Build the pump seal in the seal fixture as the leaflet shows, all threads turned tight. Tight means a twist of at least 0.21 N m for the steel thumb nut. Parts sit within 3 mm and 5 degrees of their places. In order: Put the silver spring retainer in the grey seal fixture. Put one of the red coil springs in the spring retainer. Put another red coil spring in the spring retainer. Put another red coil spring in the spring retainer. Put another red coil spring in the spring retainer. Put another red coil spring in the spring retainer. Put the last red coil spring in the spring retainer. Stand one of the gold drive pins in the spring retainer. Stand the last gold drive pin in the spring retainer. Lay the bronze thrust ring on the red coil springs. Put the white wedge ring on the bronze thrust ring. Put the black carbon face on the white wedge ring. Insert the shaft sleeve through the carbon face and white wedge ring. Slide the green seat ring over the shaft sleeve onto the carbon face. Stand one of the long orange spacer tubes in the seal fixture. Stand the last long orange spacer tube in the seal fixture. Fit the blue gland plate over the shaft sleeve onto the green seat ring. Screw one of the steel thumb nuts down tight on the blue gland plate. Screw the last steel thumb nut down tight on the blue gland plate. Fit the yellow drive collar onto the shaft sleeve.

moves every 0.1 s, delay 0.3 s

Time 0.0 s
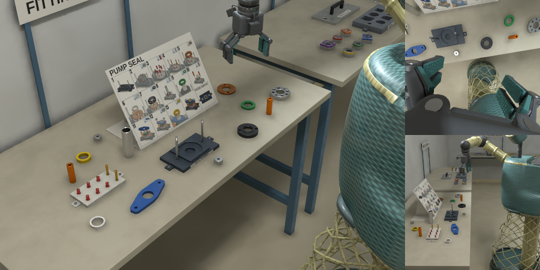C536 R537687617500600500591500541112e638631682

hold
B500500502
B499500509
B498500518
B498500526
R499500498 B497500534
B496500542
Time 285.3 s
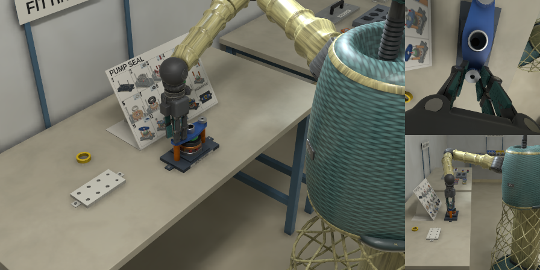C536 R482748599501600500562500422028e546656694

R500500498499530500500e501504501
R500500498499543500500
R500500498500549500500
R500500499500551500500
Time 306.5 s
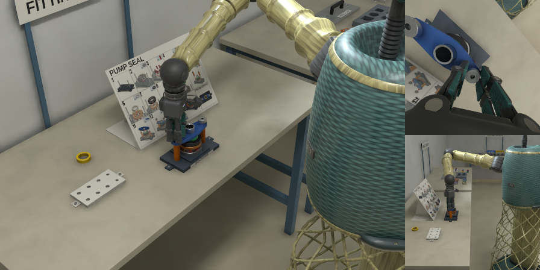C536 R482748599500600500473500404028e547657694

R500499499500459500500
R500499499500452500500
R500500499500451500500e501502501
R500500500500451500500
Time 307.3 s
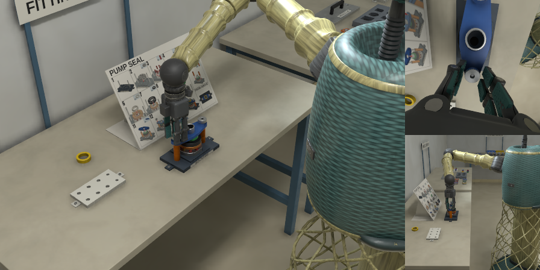C536 R482749598500600500570500428038e547657694

R500499500500451500500e501503501
R501500500500451500500
R501500499500451500500
R500499499500451500500
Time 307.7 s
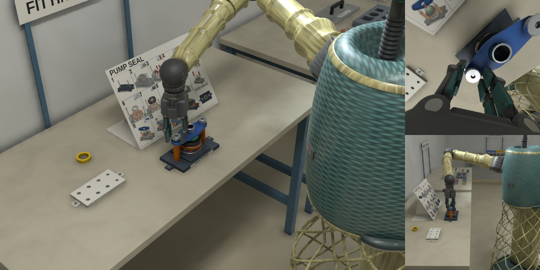C536 R482749598500600500600500495038e546656694

R500499499501450500500
R500500499500451500500
R500500499500452500500
R500500500500451500500
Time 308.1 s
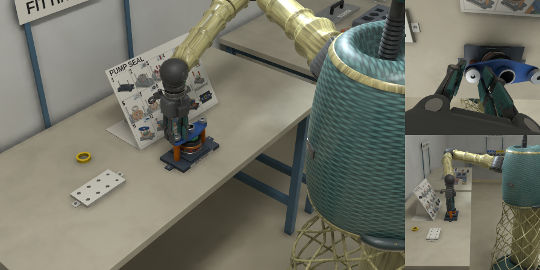C536 R482749598500600500569500572038e546656694

R500499500500451500500e501502500
R501499499500451500500
R501500499500454500500
R500500500500472500500
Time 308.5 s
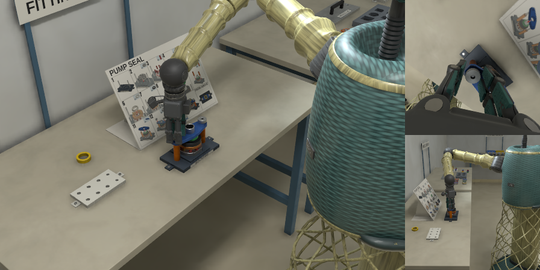C536 R482749598500600500511500599038e546655694

hold
R500499499500499500500
hold
R500500499500501500487
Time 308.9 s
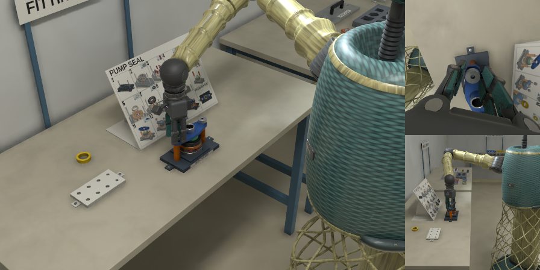C536 R482749598500600500459500591038e546655694

R500500499500504500500
R500499500501510500500
R501499499500526500500
R500499499500542500500
R500499499500548500496
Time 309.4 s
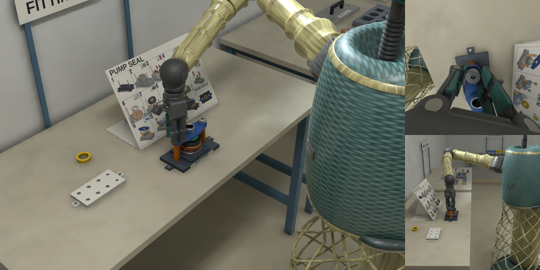C536 R482749599500600500461500592028e546655694

R500499499500549500500e501504501
R500499499500549500500
R500499499500549501500
R500499498500549500500
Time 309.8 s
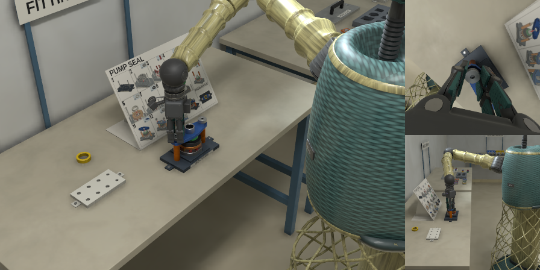C536 R482749599500600500515500599028e546655693

R500499498500549500500
R500499498500540500500
R500499498500527500500
R500499498500519500500
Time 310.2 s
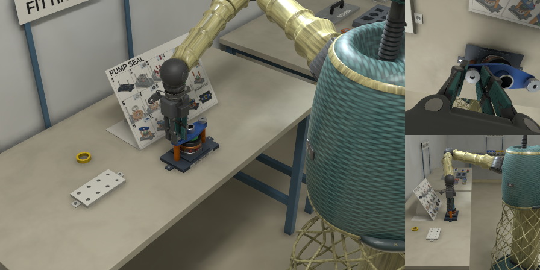C536 R482749599500600500579500562027e546656694

R500499498500517500500
R500499498500516500500
R500499498500516500500
R500499498500523500500e501504502
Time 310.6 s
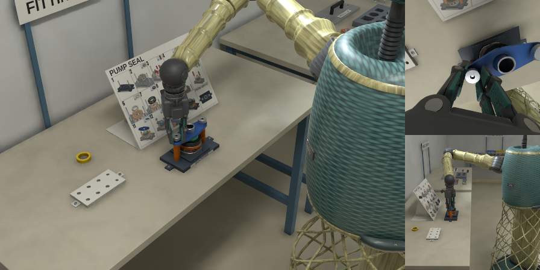C536 R482749599500600500598500519027e546655694

R500499498500536500500
R500499498500546501500
R500499498500548501500
R500499498499546501500
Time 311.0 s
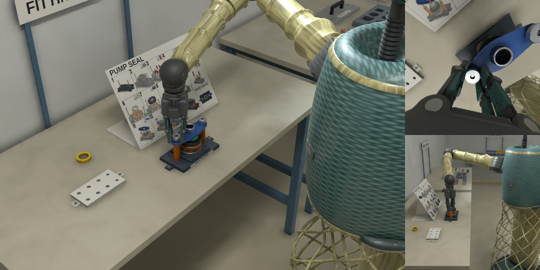C536 R482749599501600500599499490027e546656694

R500499498499536501500
R500499498500525500500
R500499498500515500500
R500499498500509500500
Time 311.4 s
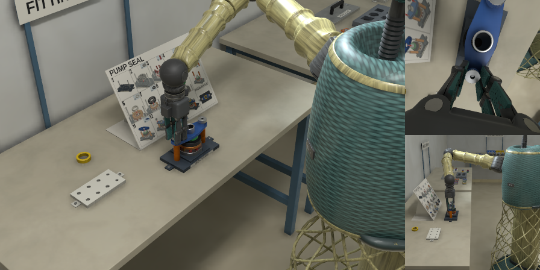C536 R482749599500600500569500428027e546656694

R500499499500508500500
R500499499500508500500
R500499498500507500500
R500499498500509500500
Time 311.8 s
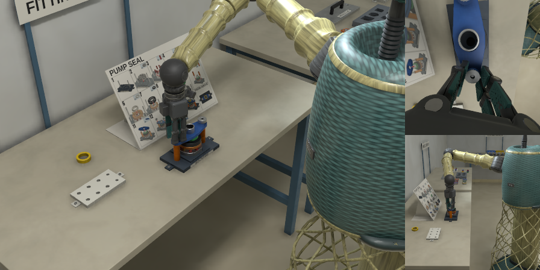C536 R482749599501600500546500411027e546656694

R500499498500515500500
R500499499500520500500
R500499499500522501500e502504501
R500499499500523501500
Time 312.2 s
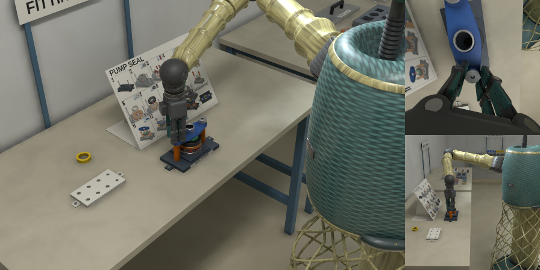C536 R482749599501600500535500406027e546656694

R500500499500497500500
hold
hold
hold
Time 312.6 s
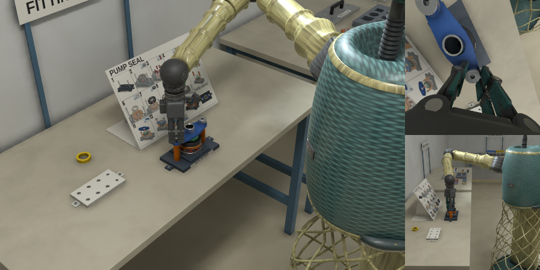C536 R482749599500600500504500400028e546657694

hold
R500499499500502500490
R500499499500505500500
R500499499500510500500
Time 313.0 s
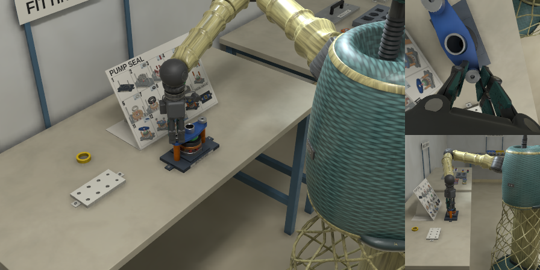C536 R482749599500600500515500401027e546657694

R500499499500513500500
R500499499500509500500
hold
hold
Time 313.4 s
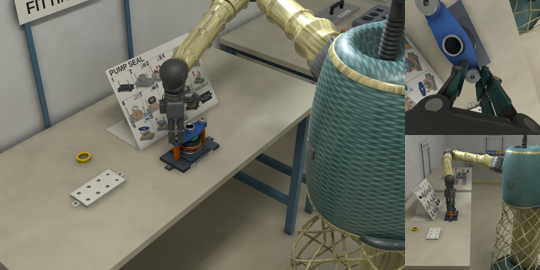C536 R482749599501600500503500400027e546657694

R500499499500502500510
hold
hold
R501500500
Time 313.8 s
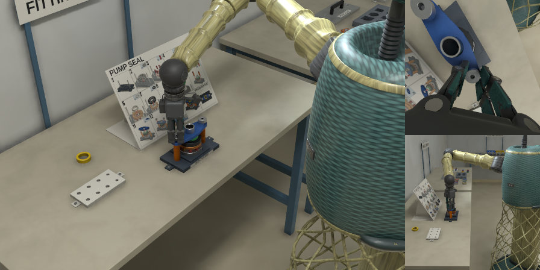C536 R482749599501600500500500400030e546657694

hold
hold
hold
R500494499
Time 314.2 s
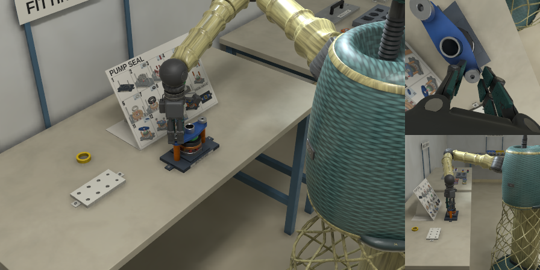C536 R482749599501600500499500400037e546657694

R499488499
R495484500
R488483500500499500500
R475489501500498500500
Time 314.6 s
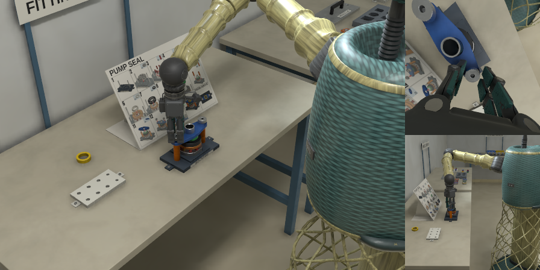C536 R482746599501600500499500400037e547656694

R463498501500497500500
R455507502500497500500
R452512502500497500500
R452514502500497501500
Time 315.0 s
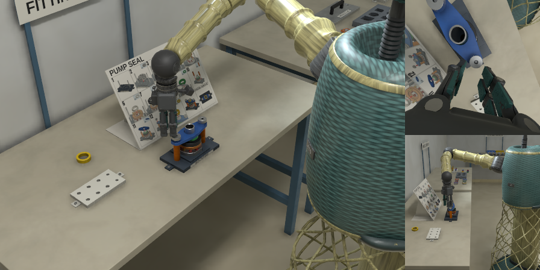C536 R474742599501600500501500400037e545654693

R452516502500497501500
R452517503500496501500e468501479
R452518503501496501500e469504479
R452519502500497501500
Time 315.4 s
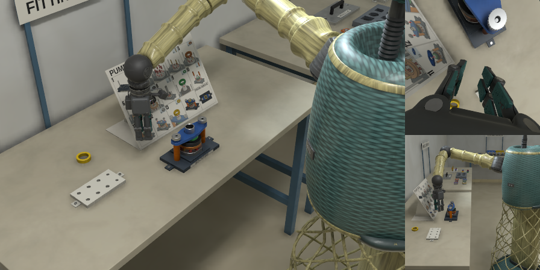C536 R450748600501600500506499400037e527648682

R452518502500497501500
R452518502500497502500
R453518502500497502500
R457517502500497501500
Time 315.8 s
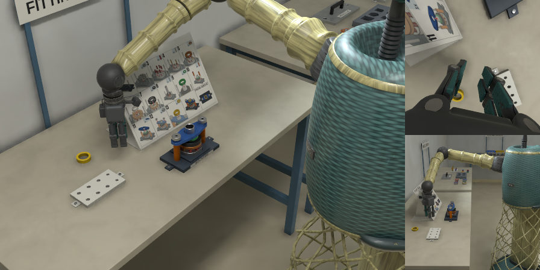C536 R431755601502600500511500401037e516649674

R461515502501497501500
R468513502501497501500
R476510501500498501500
R485508501
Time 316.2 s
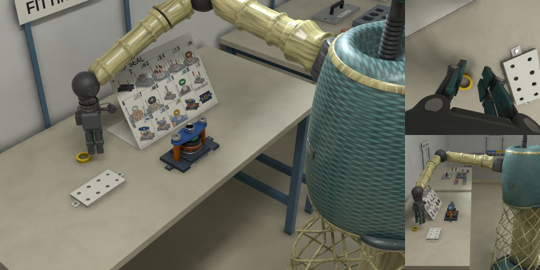C536 R409764602501600500516500401037e501654660

R491505500
hold
R499500500
hold
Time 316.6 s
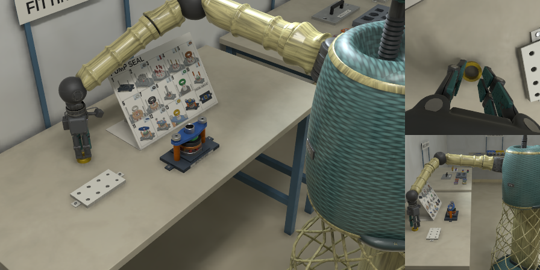C536 R401768603501600500518500402037e496658655

hold
R501499500500500500525
hold
hold
hold
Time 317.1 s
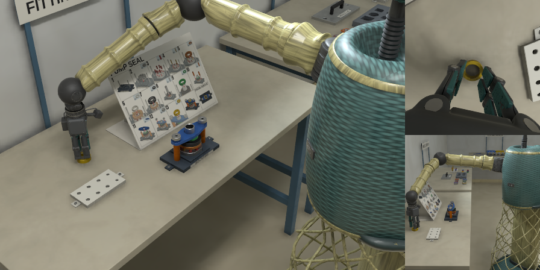C536 R401768603500600500518500402037e496658655

hold
hold
R500504499
R500509499
R501511499
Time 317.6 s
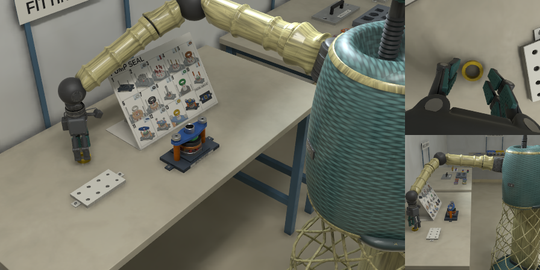C536 R401768603500600500518500402062e496658655

R501511499500499501500
R501508499
R500505499
hold
